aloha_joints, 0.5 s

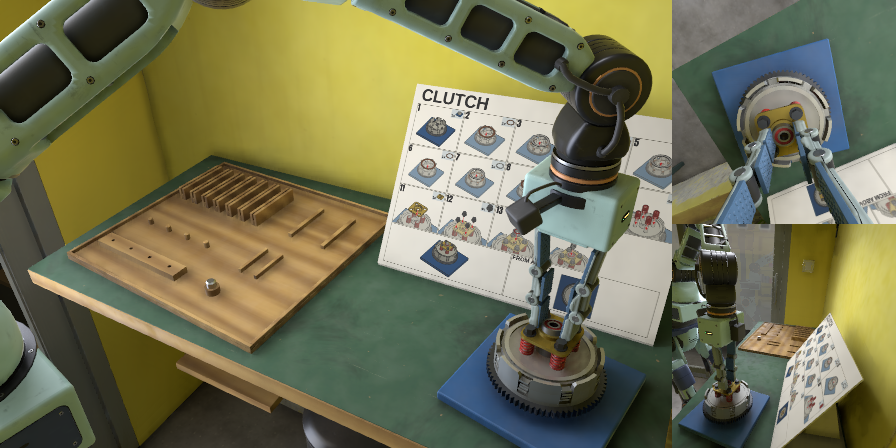R joints 21 54 -24 68 22 63 -48, 545 -351 131, -1 0 -100, -3 100 0, 25. Torso joints 401. Base. Camera 8 -545 610, 59 60 -54, 69 -73 -6
[0.366, 0.936, -0.423, 1.191, 0.376, 1.093, -0.833, 0.18, 0.401, 0.000, 0.000, 0.000]

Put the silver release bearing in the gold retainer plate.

[0.365, 0.935, -0.423, 1.193, 0.375, 1.091, -0.833, 0.29, 0.401, 0.000, 0.000, 0.000]
